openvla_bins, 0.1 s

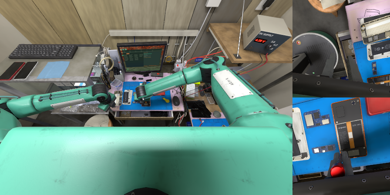R -32 28 792, -3 28 96, 100 2 2, 6. L -238 75 683, 0 50 87, 41 -79 45, 26. Base. Head 0 60. Camera 765, 0 -50 -87

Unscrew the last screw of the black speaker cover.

127 127 126 130 125 123 0 130 121 133 128 132 134 60 128 128 128 128 128
